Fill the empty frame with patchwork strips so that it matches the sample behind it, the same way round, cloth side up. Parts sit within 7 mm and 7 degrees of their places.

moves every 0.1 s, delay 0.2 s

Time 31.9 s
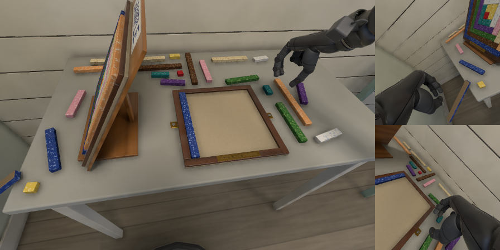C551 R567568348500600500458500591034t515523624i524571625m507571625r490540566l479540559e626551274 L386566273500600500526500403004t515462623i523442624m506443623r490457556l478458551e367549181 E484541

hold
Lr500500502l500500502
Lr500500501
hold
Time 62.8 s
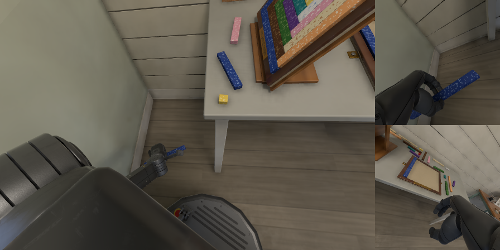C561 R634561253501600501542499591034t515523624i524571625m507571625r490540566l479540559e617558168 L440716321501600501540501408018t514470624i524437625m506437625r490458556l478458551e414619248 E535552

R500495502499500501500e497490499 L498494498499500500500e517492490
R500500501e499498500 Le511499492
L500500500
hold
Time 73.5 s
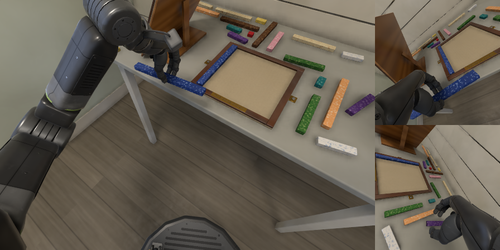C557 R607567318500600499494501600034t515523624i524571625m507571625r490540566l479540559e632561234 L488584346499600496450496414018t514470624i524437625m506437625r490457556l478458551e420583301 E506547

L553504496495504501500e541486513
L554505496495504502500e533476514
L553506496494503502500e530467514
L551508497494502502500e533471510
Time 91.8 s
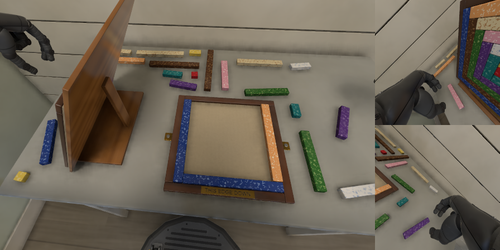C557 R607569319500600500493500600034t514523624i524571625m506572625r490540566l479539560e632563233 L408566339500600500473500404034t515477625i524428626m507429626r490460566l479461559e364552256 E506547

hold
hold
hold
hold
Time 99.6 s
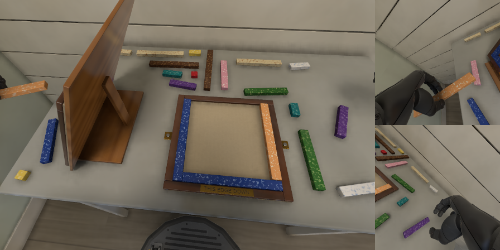C557 R607570319500600500493500600034t514523624i524571625m506572625r490540566l479539560e632564234 L382574324500600500532500405018t515470624i523437626m507437625r490457556l478458551e361533227 E506547

B497487522
B495479534
B494471545
B493465555
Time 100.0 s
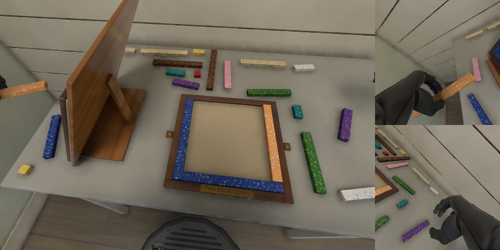C557 R607569319500600500493500600034t514523624i524571625m506572625r490540566l479539560e633564234 L382575324500600499532499405018t515470624i523437626m507437625r490457556l478458551e362533227 E506547

B493460564
B493456570
B492453576
B492450581
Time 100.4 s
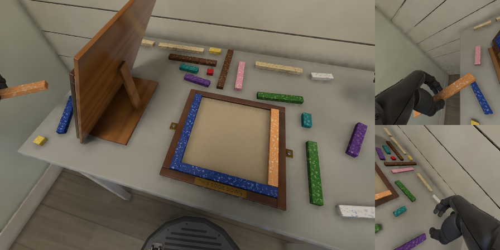C557 R607569319500600500493500600034t514523624i524571625m506572625r490540566l479539560e632564234 L382574324500600500532500405018t515470624i523437626m507437625r490457556l478458551e361533228 E506547

B492449583
B492448583
B492450580
B492452577
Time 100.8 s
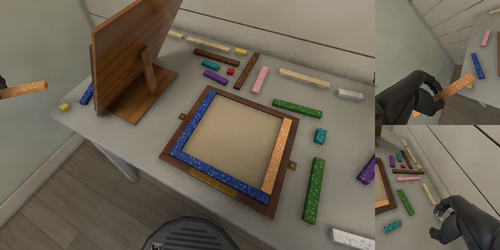C557 R607569319500600500493500600034t514523624i524571625m506572625r490540566l479539560e632564235 L382574324500600500532500405018t515470624i523437626m507437625r490457556l478458551e361533228 E506547

B492454573
B493459566
B494465557
B494471547
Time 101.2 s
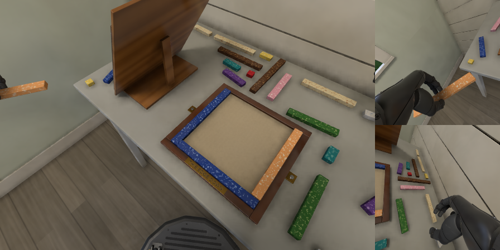C557 R607570319500600500493500600034t514523624i524571625m506572625r490540566l479539560e631564235 L382574324500600500532500405018t515470624i523437626m507437625r490457556l478458551e361533228 E506547

B495477537
B497485525
B499492513
hold
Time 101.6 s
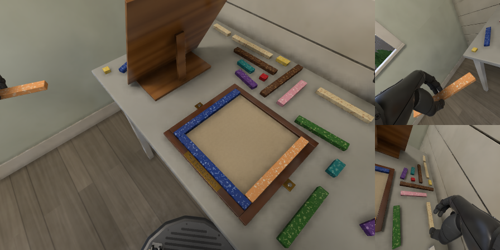C557 R606570319500600500493500600034t514523624i524571625m506572625r490540566l479539560e631564235 L382574324500600500532500405018t515470624i523437626m507437625r490457556l478458551e360533228 E506547

hold
hold
hold
hold
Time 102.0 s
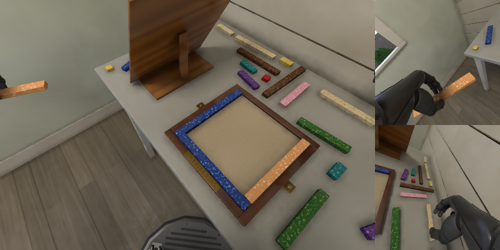C557 R607569319500600500493500600034t514523624i524571625m506572625r490540566l479539560e632564234 L382575324500600500532500405018t515470624i523437626m507437625r490457556l478458551e361533227 E506547

L513500499500503500500
L528501499501506500500
L546503500502509500500
L559504500502512500500
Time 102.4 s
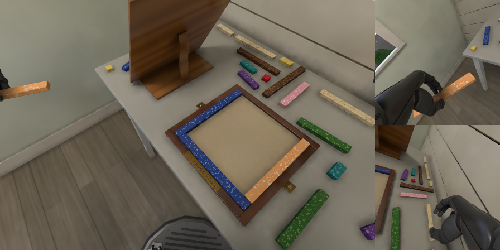C557 R607570319500600500493500600034t514523624i524571625m506572625r490540566l479539560e632564234 L387575324500600500528500404018t515470624i523437626m507437625r490457556l478458551e361534229 E506547

L566505499502513499500
L568505499502514499500
L567505499502514499500
L567505499502514499500
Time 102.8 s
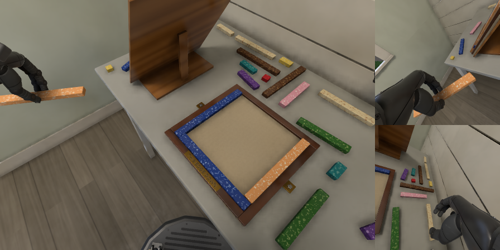C557 R607570319500600500493500600034t514523624i524571625m506572625r490540566l479539560e632564234 L413577324501600503511503401018t515470624i523437626m507437625r490457556l478458551e360544242 E506547

L567504499502513499500e521540561
L567504499502514499500
L568504499501514498500
L568505499501514498500
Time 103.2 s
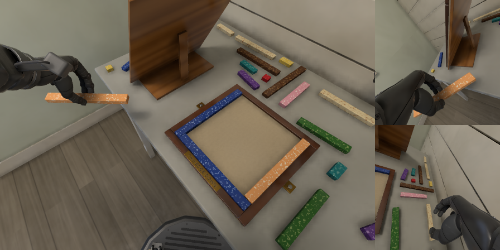C557 R607570319500600500493500600034t514523624i524571625m506572625r490540566l479539560e632564234 L440579324503600506491506401018t515470624i523437626m507437625r490457556l478458551e369560266 E506547

L567505499502514498500
L567504499502514498500
L566504498502514498500
L566504498502514498500e551509536
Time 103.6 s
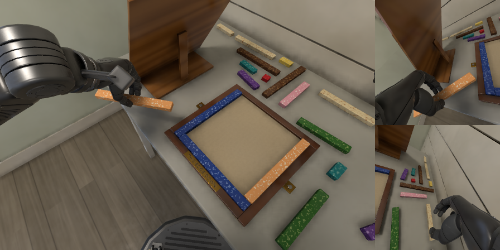C557 R607570319500600500493500600034t514523624i524571625m506572625r490540566l479539560e631564234 L468581324506600507472508404018t515470624i523437626m507437625r490457556l478458551e388570288 E506547

L566504499502514498500e551507530
L565504499502513498500e551506525
L566504499502514497500e551506520
L565505499501514497500
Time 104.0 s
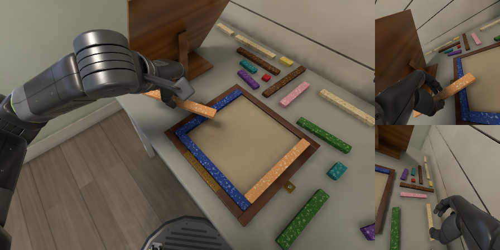C557 R606570319500600500493500600034t514523624i524571625m506572625r490540566l479539560e631564234 L496583323509599507454511412018t515470624i523437626m507437625r490457556l478458551e409574301 E506547

L565505499501514497500
L565504499502514497500
L565504500502514497500
L564505500501513497500
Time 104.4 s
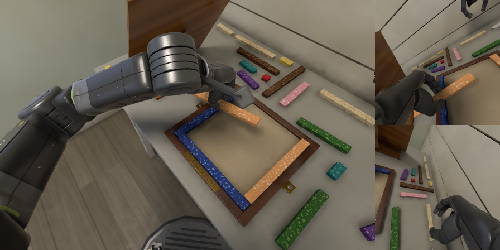C557 R606570319500600500493500600034t514523624i524571625m506572625r490540566l479539560e631564234 L523586323514599507438514423018t515470624i523437626m507437625r490457556l478458551e430575307 E506547

L557507500501512497500e541499501
L547509500501510497500e533499499
L530511500501506498500
L515512500500503498500
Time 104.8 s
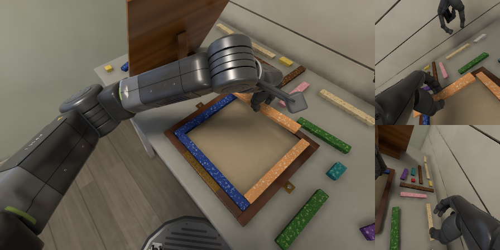C557 R606570319500600500493500600034t514523624i524571625m506572625r490540566l479539560e631564234 L548589323517598505426516435018t515470624i523437626m507437625r490457556l478458551e447575308 E506547

L504508501
hold
hold
hold
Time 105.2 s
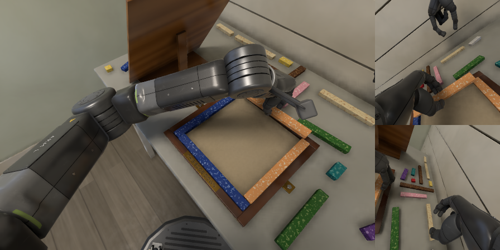C557 R606570319500600500493500600034t514523624i524571625m506572625r490540566l479539560e631564234 L552593323518598504424517437018t515470624i523437626m507437625r490457556l478458551e450577307 E506547

Li499507498m499504499
hold
hold
L498498499
hold
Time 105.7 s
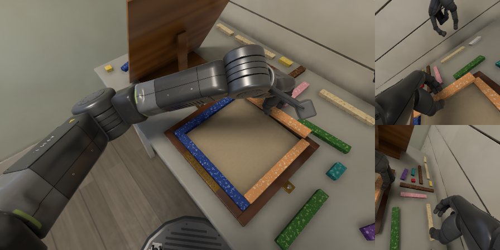C557 R606570319500600500493500600034t514523624i524571625m506572625r490540566l479539560e631564234 L552593323519598504424517437018t515470624i523437626m506436625r490457556l478458551e450577307 E506547

hold
hold
L497506500501500500500
L496512500502499500500
L497515499
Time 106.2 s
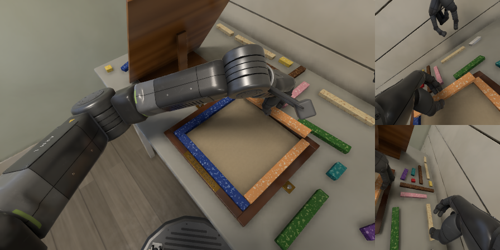C557 R606570319500600500493500600034t514523624i524571625m506572625r490540566l479539560e631564234 L552593323519598504424517437018t515470624i523437626m506436625r490457556l478458551e449577307 E506547

L499512499
L498508501
L496503502
L497502501502500501500
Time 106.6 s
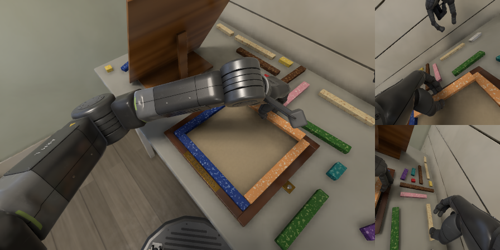C557 R606570319500600500493500600034t514523624i524571625m506572625r490540566l479539560e631564234 L551599323519598506425518437018t515470624i523437626m506436625r490457556l478458551e448580305 E506547

L499503500504500502500
L500504499505500503500
L500504498504500504500
hold
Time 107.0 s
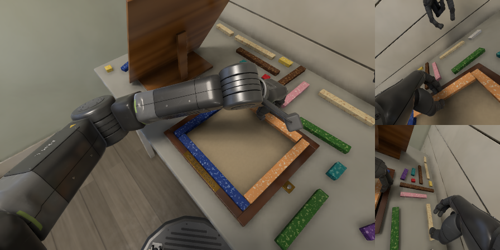C557 R606570319500600500493500600034t514523624i524571625m506572625r490540566l479539560e631564234 L551600324517598509424519438018t515470624i523437626m506436625r490457556l478458551e448581305 E506547

L499500499501500501500
hold
hold
R493502507500497500500 Lt500494499i500504499m500502499
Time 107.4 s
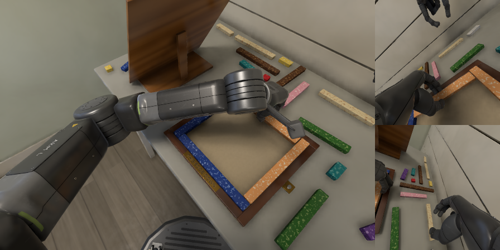C557 R606570319500600500493500600034t514523624i524571625m506572625r490540566l479539560e631564234 L551601324514598512424518438018t515470624i523437626m506436626r490457556l478458551e449580305 E506547

R487507517500493500500 L499498499t500501500i500501500m500501500
R478514531500488500500 L499498500i500499500m500499500
R472519541500484500500 L500497500t500501500i500498500m500498500
R467522546501482500500 L502499502t500501500i500497500m500497500
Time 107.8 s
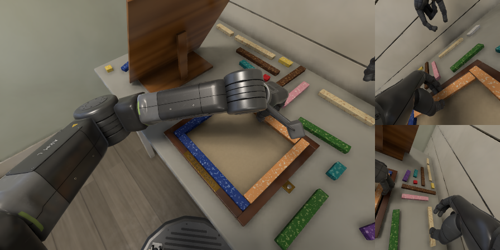C557 R602573326500600499484501599034t514523624i524571625m506572625r490540566l479539560e628568242 L551601324514598512424518438021t515472625i524436626m506436626r490457556l478458551e449580306 E506547

R466523547501481500500 L504500503t500502500i500497500m500497500
R466523547501481500500 L505500503t500506500i500493500m500494500r500502504l501502502
R467522547501482499500 L505499503l500501502
R471519541501484499500 Li500496500r500502507l500501504
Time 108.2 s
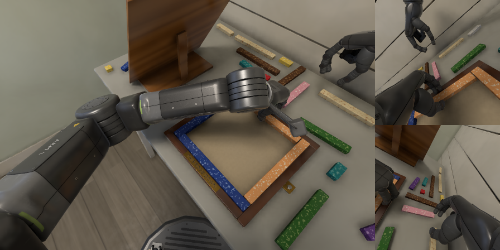C557 R589583345499600499458501591034t514523624i524571625m506572625r490540566l479539560e617574261 L553601325514598512424518438027t515474625i524432626m506432626r490457556l478458551e451580305 E506547

R476516533501487500500 Lr500500504l500501503
R484510522501491500500 L498498498r500500504l501503504
R489506514501494500500 L497495497r500500502l501502503
R494502507 L497487497r500500502l501501503
